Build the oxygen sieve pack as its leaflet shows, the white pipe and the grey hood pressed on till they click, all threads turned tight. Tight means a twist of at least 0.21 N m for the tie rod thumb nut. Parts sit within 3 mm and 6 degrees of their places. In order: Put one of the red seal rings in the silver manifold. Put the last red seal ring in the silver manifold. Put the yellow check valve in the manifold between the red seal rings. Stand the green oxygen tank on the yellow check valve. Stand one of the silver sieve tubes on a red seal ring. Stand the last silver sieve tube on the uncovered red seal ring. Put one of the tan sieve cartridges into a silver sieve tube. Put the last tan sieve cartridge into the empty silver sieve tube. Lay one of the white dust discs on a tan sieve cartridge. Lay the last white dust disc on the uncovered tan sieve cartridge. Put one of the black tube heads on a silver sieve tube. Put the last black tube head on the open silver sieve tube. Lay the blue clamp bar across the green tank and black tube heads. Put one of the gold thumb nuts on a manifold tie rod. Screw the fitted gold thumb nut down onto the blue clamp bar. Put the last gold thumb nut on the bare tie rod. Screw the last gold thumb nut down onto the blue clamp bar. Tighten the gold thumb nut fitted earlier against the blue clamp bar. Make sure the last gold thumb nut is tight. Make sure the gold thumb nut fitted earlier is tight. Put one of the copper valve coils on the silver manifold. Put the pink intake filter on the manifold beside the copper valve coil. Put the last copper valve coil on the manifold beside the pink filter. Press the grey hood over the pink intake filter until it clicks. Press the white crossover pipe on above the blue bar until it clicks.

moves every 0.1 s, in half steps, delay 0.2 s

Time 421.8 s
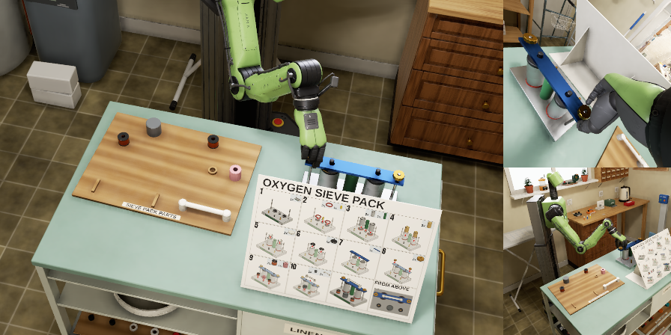C551 R551839531500600500520500402024t515520624i515574625m507544574r490540566e509839597

Rt500508500i500492500
Rt499512500i500488500
Rt499508500i500491500
Rt501510497i502491497m500500499r500500499
Rt503526490i505475490m500500497r500500497
Rt505540481i507462480
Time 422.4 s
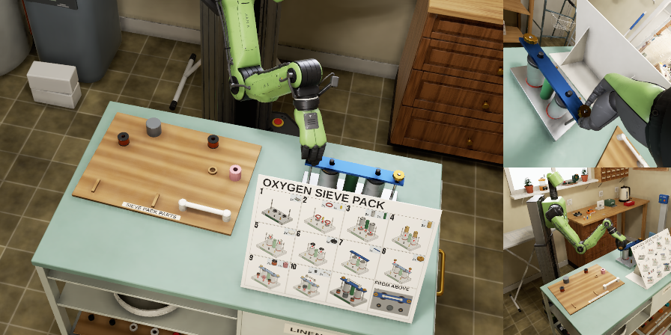C551 R551839531500600500520500402014t515526625i515566626m507544574r490540565e509839597

Rt505542479i506461478m500500497r500500497
Rt506542479i506460478m500500497r500500497
Rt506542479m500500497
Rm500500497r500500497
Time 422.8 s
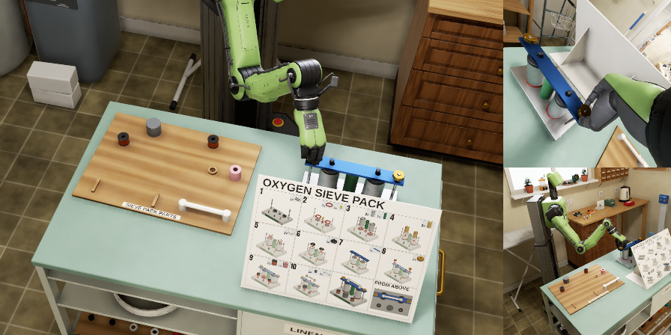C551 R551839532500600500520500402012t515528624i516565625m507544570r490540561e509839597

Rm500500497
Rt509541479
Rt510541479
Rt511541479
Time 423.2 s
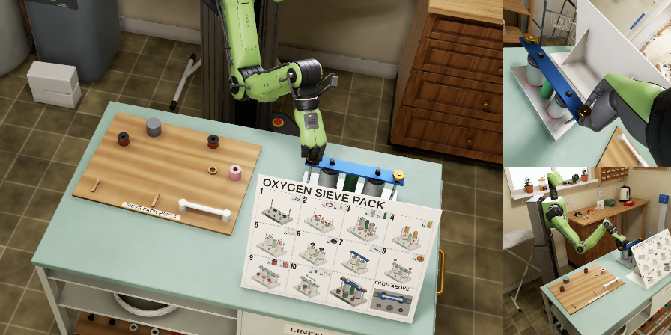C551 R551839532500600500520500402012t515528624i515565625m507544566r490540558e509839597

hold
hold
Rt507541479
hold
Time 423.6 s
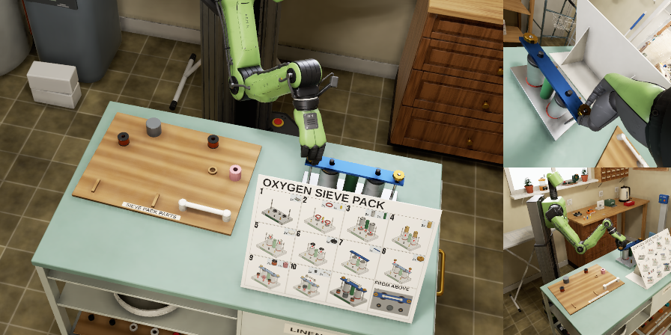C551 R550839531500600500520500402011t519528624i515565625m507544566r490540558e509839597

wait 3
R494500498498504499500
R490498498498506499500
R490498498
hold
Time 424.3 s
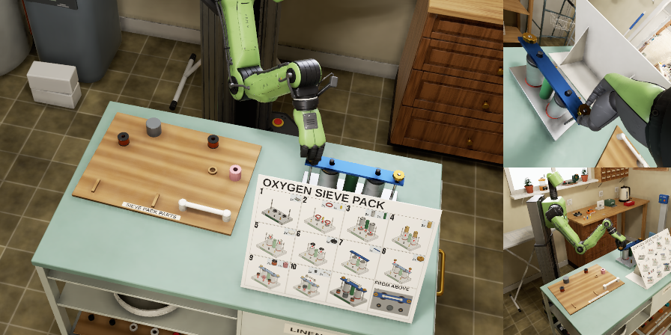C551 R550839531500600500519499402011t521528624i515565625m507544566r490540558e508839597

R494498498500502500500
hold
hold
hold
